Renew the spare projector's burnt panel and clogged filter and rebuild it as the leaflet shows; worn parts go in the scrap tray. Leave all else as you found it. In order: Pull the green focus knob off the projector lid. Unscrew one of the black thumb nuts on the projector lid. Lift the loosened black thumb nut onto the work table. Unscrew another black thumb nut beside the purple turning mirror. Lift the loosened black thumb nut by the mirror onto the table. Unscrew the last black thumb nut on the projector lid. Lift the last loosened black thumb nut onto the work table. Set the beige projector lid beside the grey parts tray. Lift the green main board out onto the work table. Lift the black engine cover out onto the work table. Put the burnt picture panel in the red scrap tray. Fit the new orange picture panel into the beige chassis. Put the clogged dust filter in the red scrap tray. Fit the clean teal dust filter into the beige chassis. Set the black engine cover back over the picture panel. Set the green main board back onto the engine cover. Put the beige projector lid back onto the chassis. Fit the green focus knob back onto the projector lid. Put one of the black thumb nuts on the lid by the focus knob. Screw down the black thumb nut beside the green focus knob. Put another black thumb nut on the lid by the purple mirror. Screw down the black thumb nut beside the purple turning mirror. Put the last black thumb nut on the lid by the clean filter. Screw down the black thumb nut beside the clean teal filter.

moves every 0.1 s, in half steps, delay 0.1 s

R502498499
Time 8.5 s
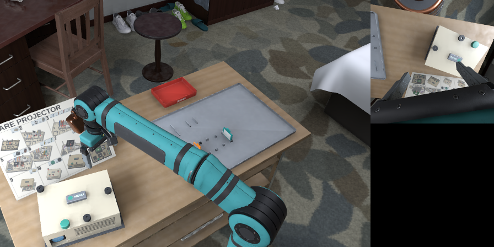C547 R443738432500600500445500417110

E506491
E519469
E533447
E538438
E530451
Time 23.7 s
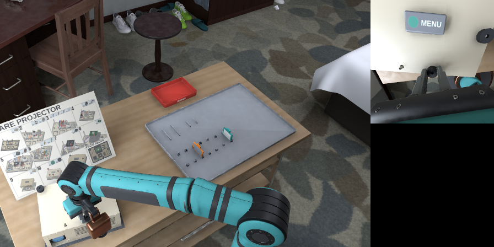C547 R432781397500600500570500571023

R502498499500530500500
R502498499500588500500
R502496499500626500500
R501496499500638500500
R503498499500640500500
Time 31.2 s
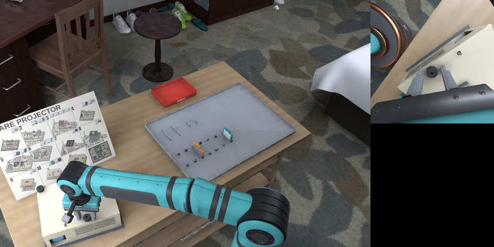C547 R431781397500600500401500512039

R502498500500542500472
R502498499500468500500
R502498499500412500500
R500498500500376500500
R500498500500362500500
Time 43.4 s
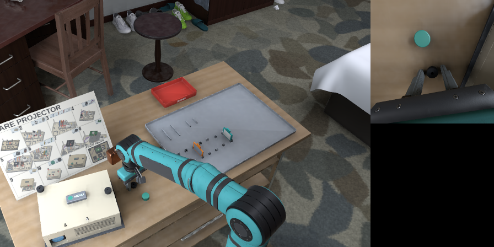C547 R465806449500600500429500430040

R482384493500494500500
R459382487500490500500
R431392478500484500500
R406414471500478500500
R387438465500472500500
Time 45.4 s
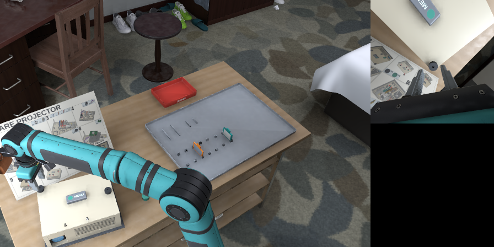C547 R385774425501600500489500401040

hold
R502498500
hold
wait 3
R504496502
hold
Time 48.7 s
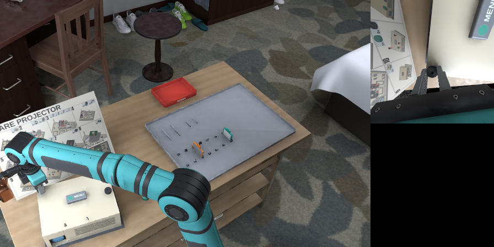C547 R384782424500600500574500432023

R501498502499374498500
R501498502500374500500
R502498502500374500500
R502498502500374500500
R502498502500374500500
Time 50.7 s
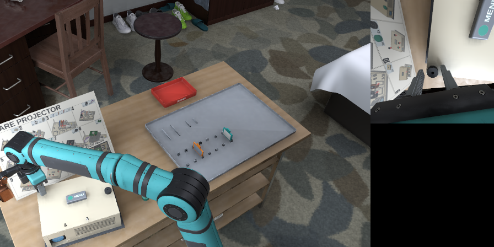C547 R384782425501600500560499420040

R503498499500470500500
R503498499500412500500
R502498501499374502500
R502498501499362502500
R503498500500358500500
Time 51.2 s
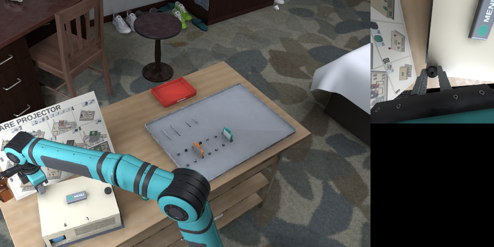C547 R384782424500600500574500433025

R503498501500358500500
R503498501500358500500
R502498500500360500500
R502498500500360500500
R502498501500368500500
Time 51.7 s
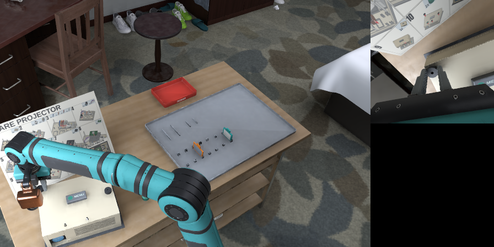C547 R384782424500600500595500531025

R502498501500406500500
R502498501500458500515
R501498502500530500500
R503498500500588500500
R502496499500624500500
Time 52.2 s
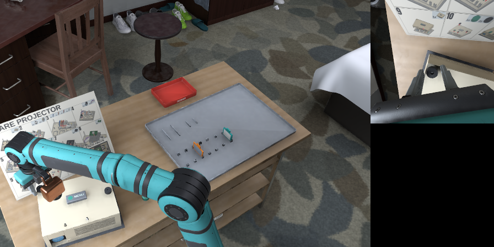C547 R384782425500600500564500577040

R503496500500638500500
R503496499500640500500
R502498501500642500500
R502498500500640502500
R502498500500640502500
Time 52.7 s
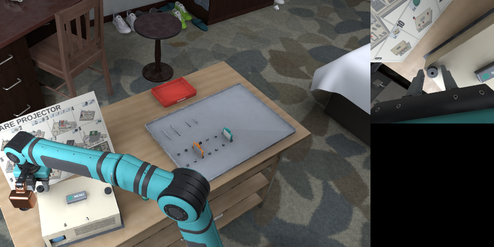C547 R384782425501600500600499490040

R504496499501640502500
R502496499500634500500
R503498500500596500500
R502498501500542500472
R503498499500470500500
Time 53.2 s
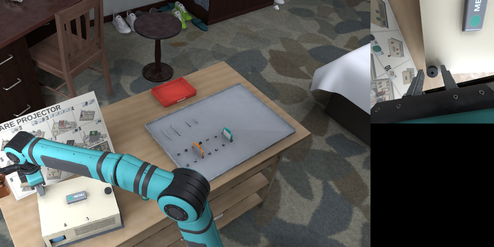C547 R384782424501600500547500412040

R503496499500412500500
R502496501499374502500
R503496500499360502500
R503496500500358500500
R503496501500360500500
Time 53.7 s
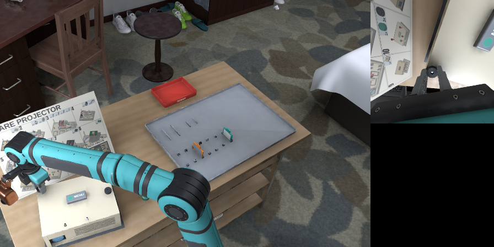C547 R384782424500600500587500450024

R503496501500360500500
R502496500500360500500
R502496500500358500500
R502496501500366500500
R502496501500406500500
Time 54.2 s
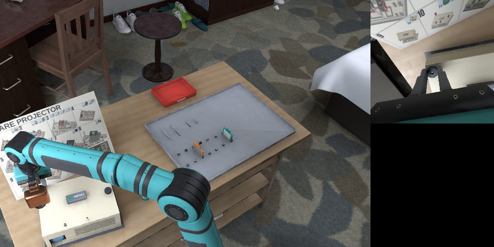C547 R384782424500600500587500550024

R501496501500450500500
hold
hold
hold
hold
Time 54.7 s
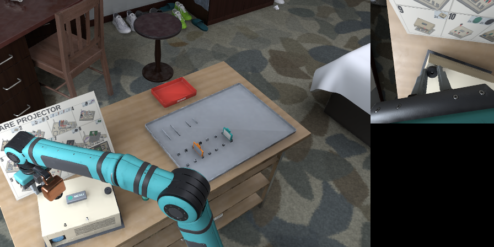C547 R384782424501600500558500581024

R502496499501548502516
R502496499501594502500
R503496500500630500500
R503498500500640500500
R502498501500642500500
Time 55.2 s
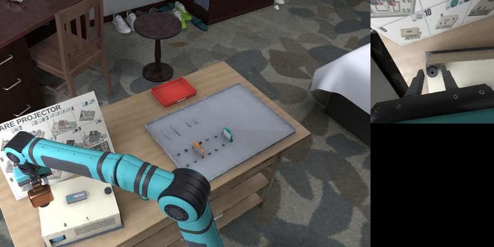C547 R384781424500600500591500541040

R502498501500642500500
R502498500500640500500
R504498500500640502500
R504498499501640502500
R504496500501634502500
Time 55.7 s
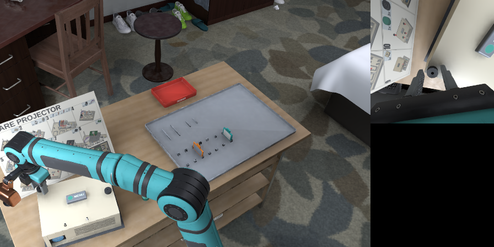C547 R384782424501600500581499442040

R503496500500594500500
R502498501500542500472
R502498501500470500500
R502498501500412500500
R503496499500374500500
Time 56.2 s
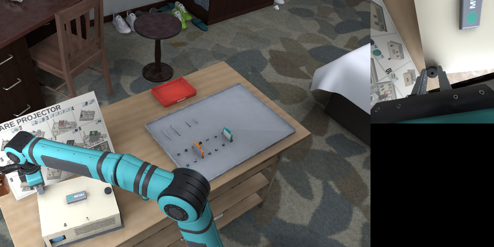C547 R384782425501600500553500415024

R503496500500360500500
R503496500499358501500
R502496499498360501500
R502496499498360501500
R502496500500360500500
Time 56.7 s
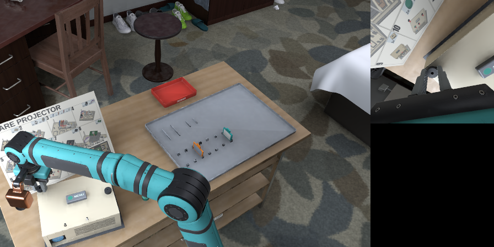C547 R384782425500600500600500500024

R502496500500358500500
R503496499500366500500
R503496499500406500500
R503498500500458500516
R503498500500530500500
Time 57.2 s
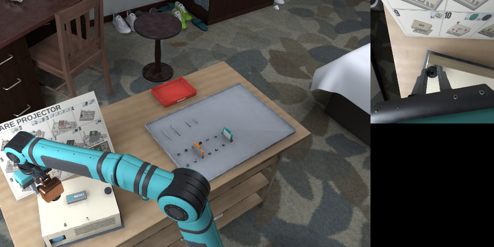C547 R384781425500600500562500579024

R503498500500588500500
R503498500500626500500
R503496500500638500500
R503496499499640502500
R502496501499640502500
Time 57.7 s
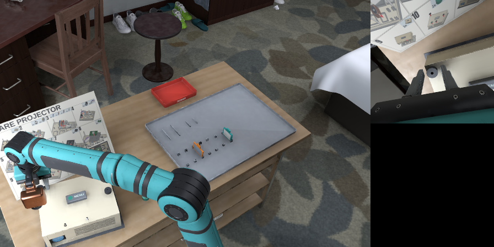C547 R384781424501600500598499521040

R502498500500642502500
R502498500500642500500
R502498499500642500500
R503498501500632500500
R503496500501594501500
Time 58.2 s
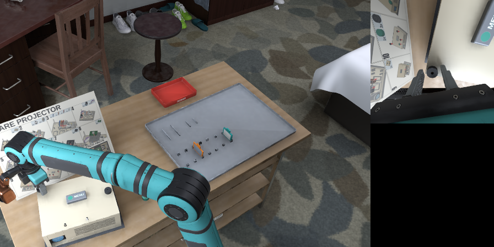C547 R384782425501600500567499426040

R503496500502542501472
R503496499500470500500
R503498499500412500500
R503498499500374500500
R503498500500360500500
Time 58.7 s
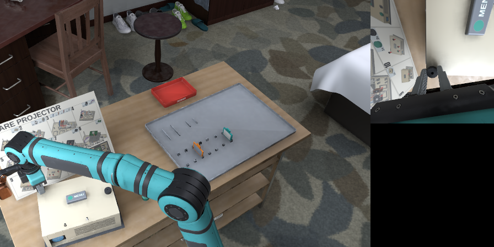C547 R384781425500600500567500426025

R503498500500358500500
R502498499500358500500
R502498499500360500500
R502498500500360500500
R502498500500360500500
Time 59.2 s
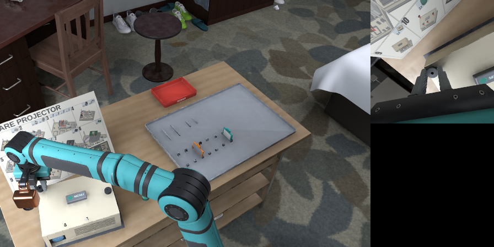C547 R384781425500600500598500521025

R503498499500366500500
R503498499500406500500
R503498500500458500515
R503498500500530500500
R503498500500588500500
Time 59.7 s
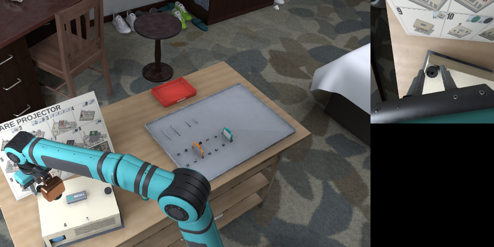C547 R384781425500600500561500579040

R503496500500624500500
R503496500500638500500
R503496499500640500500
R503498499500642500500
R502498500500642502500
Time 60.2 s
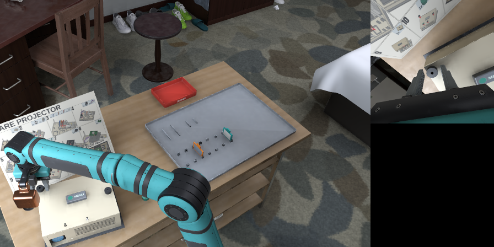C547 R384781424501600500600499501040

R502498500500642502500
R503496501501640502500
R503496501500640500500
R503498500500640500500
R503498500500634500500
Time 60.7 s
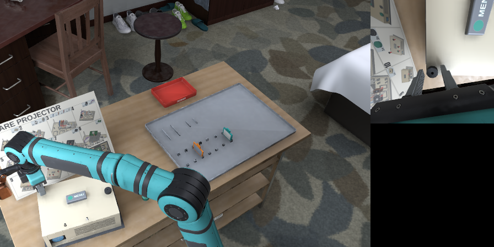C547 R384781425501600500551500414040

R503498499502594501500
R502496499501550502500
hold
hold
hold
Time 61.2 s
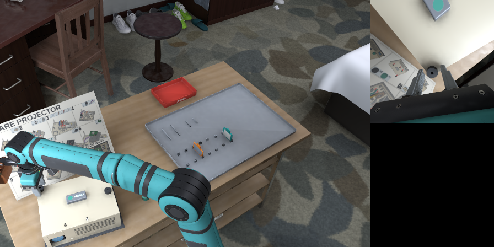C547 R384781424500600500500500400040

hold
R502498500500454500472
R502498500500406500500
R502498500500370500500
R502498500500360500500
R502498501500360500500
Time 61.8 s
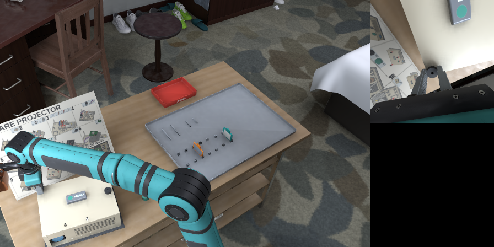C547 R384781425500600500541500409025

R503498500500360500500
R503498500500360500500
R502498499500358500500
R502498499500358500500
R502498500500358500500
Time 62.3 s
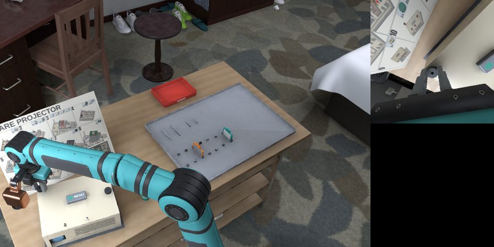C547 R384781425500600500599500489025

R502498500500360500500
R503498499500368500500
R503498499500406500500
R503498500500458500515
R503498500500530500500
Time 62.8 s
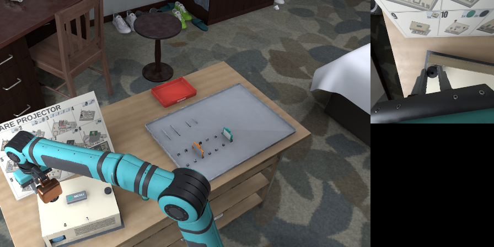C547 R384781425500600500565500576025

R503498500500588500500
R503496500500624500500
R503496500500638500500
R503496499500640500500
R503498499500642500500
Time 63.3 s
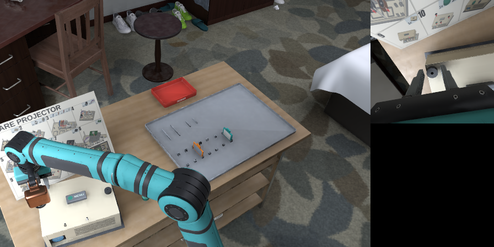C547 R384781425500600500595500532040

R502498500500642500500
R502498500500642500500
R503496501500640500500
R503496501501640502500
R503496500501640501500
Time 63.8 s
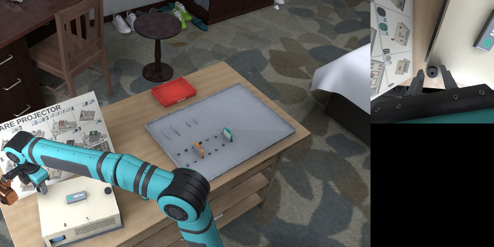C547 R384781424501600500575499433040

R503498500502634501500
R503498499500594500500
R502498500500542500472
R502498500500470500500
R502496500500412500500
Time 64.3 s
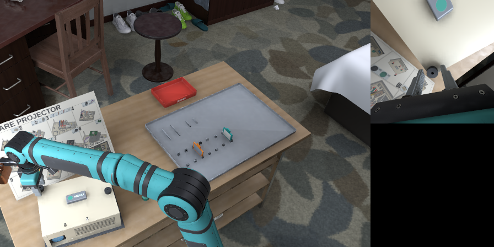C547 R384781425501600500503500400038

R502496500500374502500
R502496500500360502500
R503496499500358500500
R503496500500360500500
R503496500500360500500
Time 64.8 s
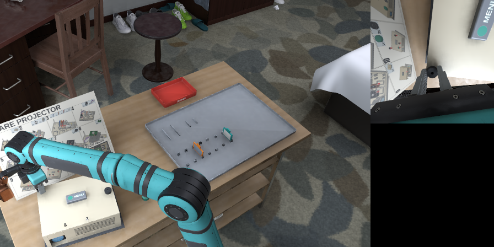C547 R384781425500600500575500434025

R503496501500360500500
R502496499500358500500
R502496500500360500500
R502496500500360500500
R503496499500368500500
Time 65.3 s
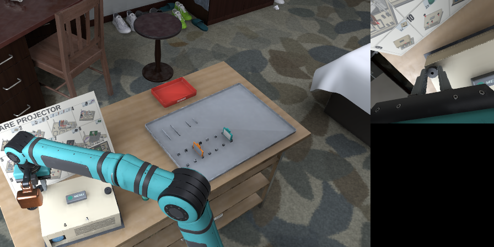C547 R384781425500600500595500531025

R503496499500404500500
R503496500500456500515
R503496500500530500500
R503498500500588500500
R503496500500626500500
